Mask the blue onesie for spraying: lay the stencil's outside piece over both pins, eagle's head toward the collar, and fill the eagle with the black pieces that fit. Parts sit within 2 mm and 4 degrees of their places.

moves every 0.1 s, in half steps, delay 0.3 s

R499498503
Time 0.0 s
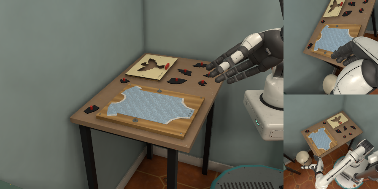C529 R558589452414548483505542590136t521485675i530648677m506649678r482650673l460647646e648538528

hold
Ri501500500m501500500r500485502l500497502
Ri503500500m502500500r501441491l502469509
Rm503500500r502416458l509424494
Ri503501500r503428424l511413455
Rr501466432l506443432
Rr501493463l502483450
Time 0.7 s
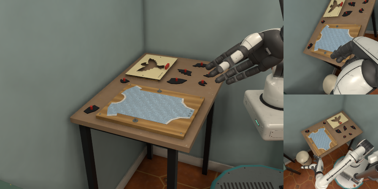C529 R558589452414548483505542590136t521485675i532648677m508649678r483591662l463611655e648538528

Rr501500491l499502478
Rr501500498l501502494
Rl501501496 B500504500
Rr500500499 B498515500
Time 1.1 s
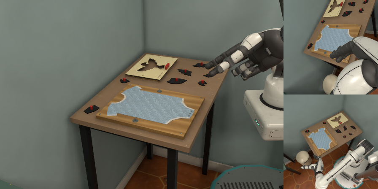C529 R558589452414548483505542590136t521484675i534648677m509649678r485557595l469554590e648538528

Rl501500498 B496531500
B495544501
B494552501
B494556501
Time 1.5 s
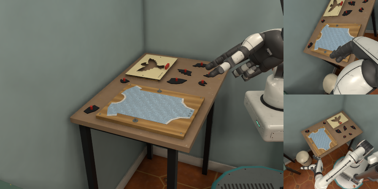C529 R559589446414548482505543590136t521484675i534648677m509649678r486557594l470556585e649538521

B494555501
B494551501
B495541500
B497529500
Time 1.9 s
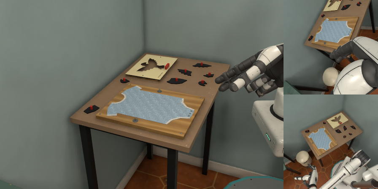C529 R561589424414548482505542590136t521484675i534648677m509649678r486557594l470556585e651538503

B499513500
hold
hold
hold
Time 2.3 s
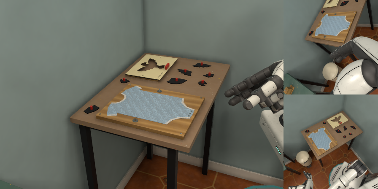C529 R563589407414548483505542591136t521484675i534648677m509649678r486557594l470556585e653538484

hold
R502500499
hold
hold
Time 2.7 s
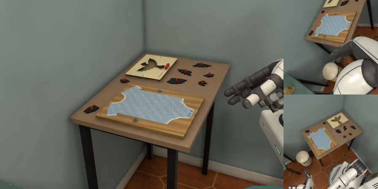C529 R563589408414548482505542590136t521484675i534648677m509649678r486557594l470556585e653538484

R484500523503498493500t500501500i500499500m500499500
R465500545508498487500t500506502i500493501m500493500
R448502566513496479500t500511501i500488500m500488500
R439504577514494474500t500515501i500493499m500488500
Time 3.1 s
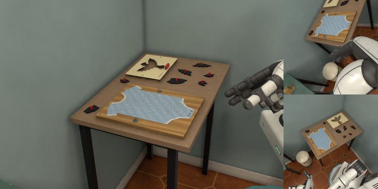C529 R563589408414549482505542591136t521484675i534648677m509649678r486557594l470556585e653538484

R431504594513494469500t500512500m500488500
R430504607512492468500t500510500i500495499m500488500
R436506613512492468500t500512500i500489500m500488500
R441506614511490469500t500512500i500488500m500488500
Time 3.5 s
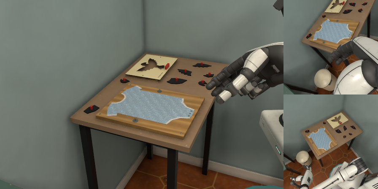C529 R549591426427566485508530595114t522500677i534635678m509635678r486557594l470556585e653537490

R445506616507488471500t500511500i500489500m500488500
R451504617507488474500t500510500i500489500m500488500
R456504621505488475500t500509500i500488500m500488500
R461506622502488474500t500509500i500488500m500488500
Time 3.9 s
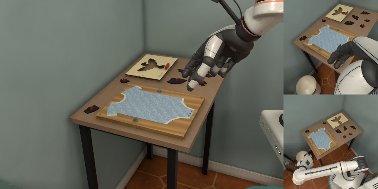C529 R536594450446583485506522597087t521513677i533622678m509620678r486557594l470556585e653537493

R467506623502486477500t500509500i500488500m500488500
R471504623501484480500t500509500i500488500m500488500
R476504626501484480500t500509500i500488500m500488500
R479504627501482483500t500510500i500487500m500488500
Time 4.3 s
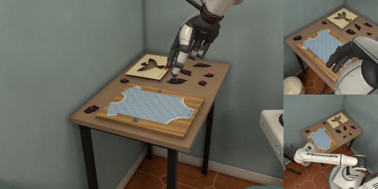C529 R529596473463591481500520598064t521523677i533609678m509606678r486557594l470556585e652537494

R483504626497480485500t500511500i500488500m500495500
R489504628497480488500t500511500i500494500m500495500
R493506627498480489500t500503500m500499500
R497506629499480491500t500507498i500495499m500493498r500500498l500500499
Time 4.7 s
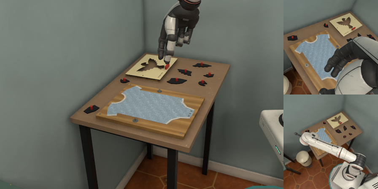C529 R524597504483595475487523597034t521536677i534592678m509591678r486557594l470556585e647537496

R500506630498478494500t500502500i500498500m500498500r500501500l500499500
R503506630498476497500t500504499i500498499m500498499l500499500
R507506630499476498500t501513497i499494498m500495498r500501497l500500498
R512508629500476500500t500502500i500501500m500501500r500500501l500501500
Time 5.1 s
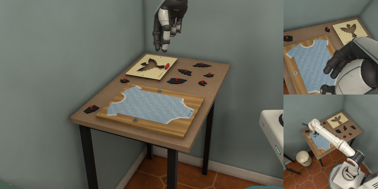C529 R523599531495595470473527592021t522544676i534586678m509586677r486557593l470556584e641538500

R515510630502476503500t500505499i500497500m500498500r500500499l501501499
R515512630503474505500t499494502i501504501m500504502r500499502l501500502
R517512626504474507500r500500501
R521512625506474506500
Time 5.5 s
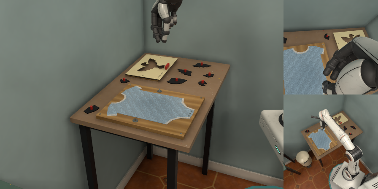C529 R526601560502595469456529585015t522549675i533585677m509585677r486557593l469556584e635540507

R523514624508474509500
R524516626509474511500
R527518624512474511500
R526518622513472513500
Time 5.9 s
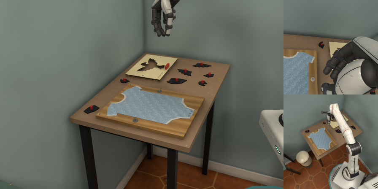C529 R529603584505596472441526576020t521546676i534587678m509587678r486557594l470555585e631543516

R526518618516472513500
R526522618519474514500
R523522614520476516500
R523520610523476516500
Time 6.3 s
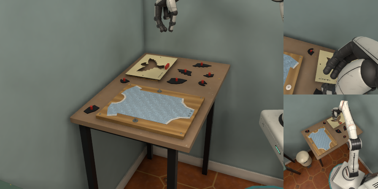C529 R534608612503598480424515563020t521546676i534587678m509587678r486557594l470555585e628548528

R520518595522480514500
R517516575519484511500
R510512551516488509500
R505506533512492507500
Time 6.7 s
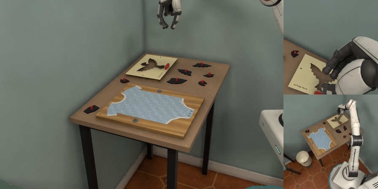C529 R539612638496600495412499548020t521546676i534587678m509587678r486557594l470555585e628555541

R503502515
hold
hold
hold
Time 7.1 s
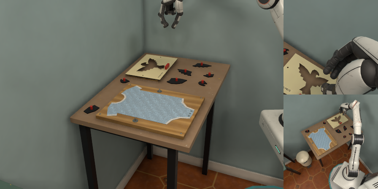C529 R540615650491600504409490540020t521546676i534587678m509587678r486557594l470555585e629560548

hold
hold
R501496494
hold
hold
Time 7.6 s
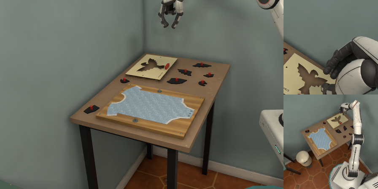C529 R540615650491599504409490540020t521546676i534587678m509587678r486557594l470555585e629559548

hold
R502500499
R502504499
R502514499e500516500
R501524497e500532500
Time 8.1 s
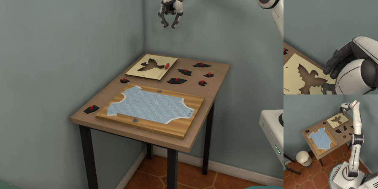C529 R540615649491599504409490540020t521546676i534587678m509587678r486557594l470555585e629559548

R501534497e500542500
R501542497e500542500
R503550498e500540500
R503546498e500540500
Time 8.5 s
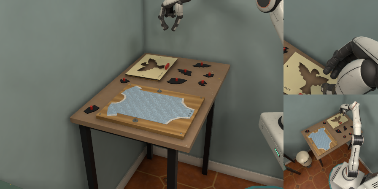C529 R540621650491599504409490540020t521546676i534587678m509587678r486557594l470555585e629565548

R502538499e500540500
R501536497e500540500
R501536497e500540500
R501536497e500540500
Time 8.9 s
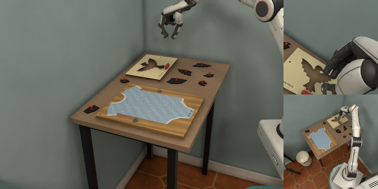C529 R540631650491599504409490540020t521546676i534587678m509587678r486557594l470555585e629574548

R502534499e500540500
R502536499e500540500
R502536499e500540500
R502538496e500540500
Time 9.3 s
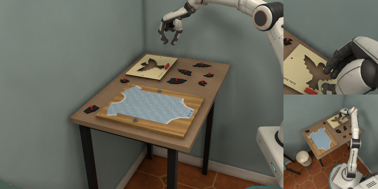C529 R540640649491599504409490540020t521546676i534587678m509587678r486557594l470555585e629582548

R502538496e500540500
R502536499e500542500
R502536499e499542503
R502538499e500542500
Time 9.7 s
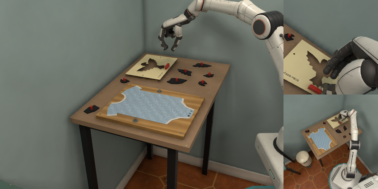C529 R540649649491599504409490540020t521546676i534587678m509587678r486557594l470555585e629591548

R501538497e500542500
R501538497e500542500
R501534497e500542500
R502526499e498542501
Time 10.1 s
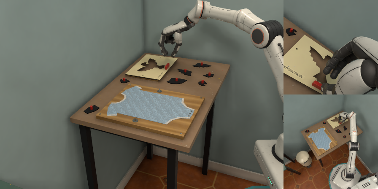C529 R540656650491599504409490540020t521546676i534587678m509587678r486557594l470555585e629598548

R502516499e498528501
hold
hold
hold
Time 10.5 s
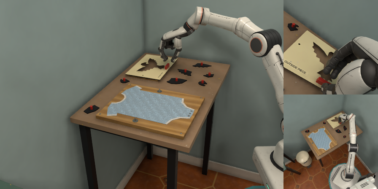C529 R540664650491599504409490540020t521546676i534587678m509587678r486557594l470555585e629608548

hold
R494512506498500497500
R488526515498498494500
R488538518496498491500
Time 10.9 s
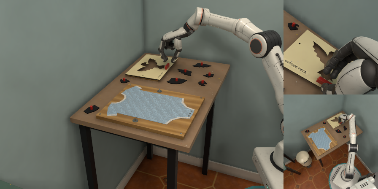C529 R540664650491599504409490540020t521546676i534587678m509587678r486557594l470555585e629608548

R490540514495498489500
R494536509496500491500
R497526502498500494500
R501510497
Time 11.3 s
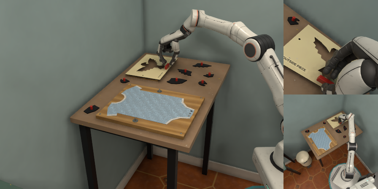C529 R538670653496600501408496539020t521546676i534587678m509587678r486557594l470555585e625614553

hold
hold
R505500497506498516500i500500501m501501501
R507496496511500527500
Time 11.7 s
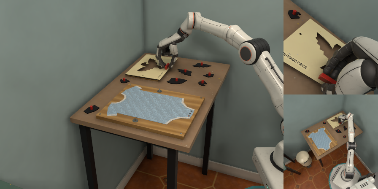C529 R538674654500600500408500539020t521546676i534587678m508587678r486557594l470555585e622619556

R508494497508502519500
hold
R502500499501500502500
Rt500503500i500495499m500496499
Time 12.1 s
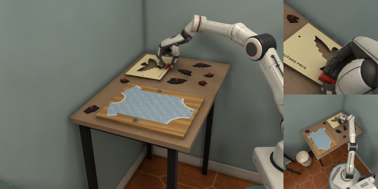C529 R538674654488599505409487539021t521545676i534587679m509588678r486557594l470555585e627612552

Rt500505500i500493499m500494499
Ri500494500
Rt500504500i500496500m500495500
Rt500501500m500496500
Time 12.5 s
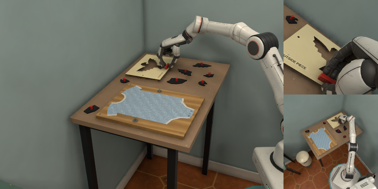C529 R538674654487599505409486539015t521548677i534583678m509584678r486557594l470555585e628611551

Rt500499500i499500500m500495500
Rt501506498i499496499m499498499r500500499l500500499
Rt502517495i498492497m499495497r500500496l500500497
Rt503527491i498487496m499491495l501500496
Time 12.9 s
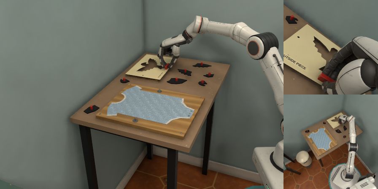C529 R538674654487599505409486539010t521549677i534581678m510580678r486557594l470555585e628611551

Rt503527490i497487495m499489494r500500496l501501496
Rt503527490i497486495m499488494r500500496l501501496
Rr500500496l501501496
Rr500501496
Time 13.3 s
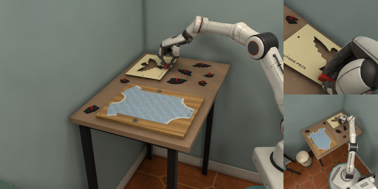C529 R538674654487599505409486539006t522552676i534579678m509580677r486557591l470556582e628611551

Rr500501496l500501497
hold
R501496497r499501496l500501497
R501490497
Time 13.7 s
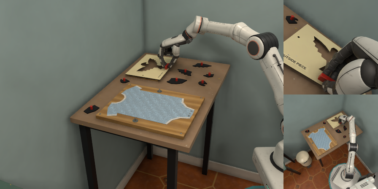C529 R538674654487599505409486539006t521552676i533579678m509580677r486557586l470557577e628611551

R502482499502500503500r499501497l500501497
R503472498504500507500
R505466497504500509500r500502498l500501498
R505464497505500511500
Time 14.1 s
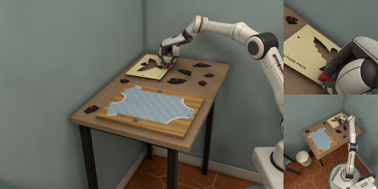C529 R538673654487599505409486539006t521552676i533579678m509580677r486558582l470558574e628611551

R504464499505500511500
R503470498503500508500
R503478498502500506500
R502488499
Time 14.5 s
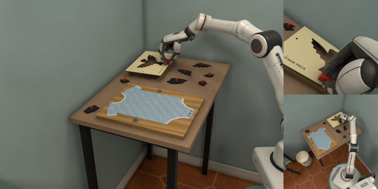C529 R538666654480598509410478538006t521552676i533579678m509580678r486560580l469559572e630608548

R502492499
hold
hold
R500496486
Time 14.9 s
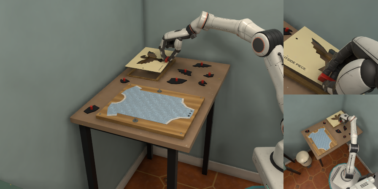C529 R538664654478597509411476538006t521552676i533579678m509580678r486560580l469559572e631607548

R498496472
R498494458
R499494448
R497494435
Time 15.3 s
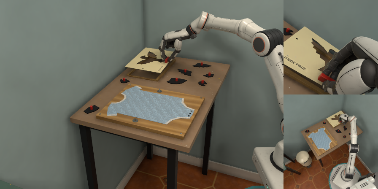C529 R538664651477597509411476538006t521552676i533579678m509580678r486560580l469559572e632605546

R497496423500500500500
R495494414
R496494411499500498500
R495494410499502498500
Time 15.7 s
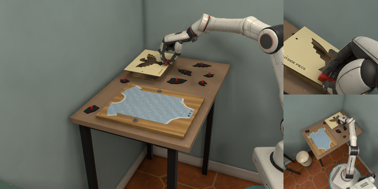C529 R537663637477597510411475538006t521552676i533579678m509580678r486560580l469559572e635598534

R495496410
R495494410499500498500
R495494410t503525491i497485494m499487493r500501499
R495494410497500499500
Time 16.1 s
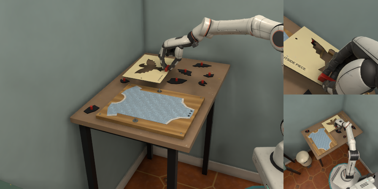C529 R536663620478597510411476539006t521552676i533579678m509580678r486560580l469559572e639592523

R495494410
R495494410497500499500
R495496410
R496496411499500498500
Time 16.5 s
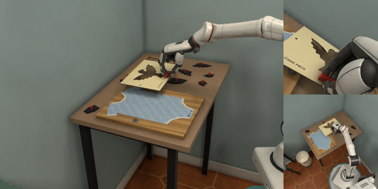C529 R535662598479597509411477540006t521552676i533579678m509580678r486561579l469559572e647587508

R496494411
R495494410
R493496411497500499500
R494496412
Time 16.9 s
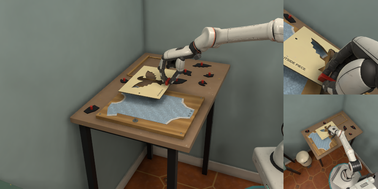C529 R534662578480598509411478541006t521552676i533579678m509580678r486561579l469559572e655586498

R494496412497502499500
R496498418
R497502427
R496508440
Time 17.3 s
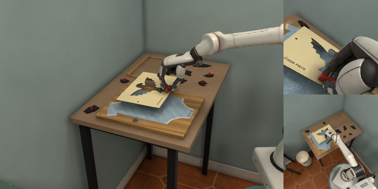C529 R533662561481598508411479541006t521552676i533579678m509580678r486561579l469559572e661586493

R496512455
R498516472
R500514486
R501506494
